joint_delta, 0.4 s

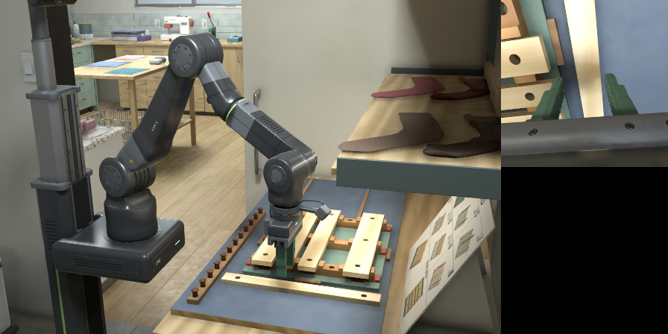R joints 18 45 74 0 61 -15, 573 -232 70, 0 1 -100, -6 -100 -1, 49. Torso joints 444. Base. Camera 858 -1387 685, -29 91 -30, 96 30 -2

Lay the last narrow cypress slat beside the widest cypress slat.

R506519503501479468500 B500500500
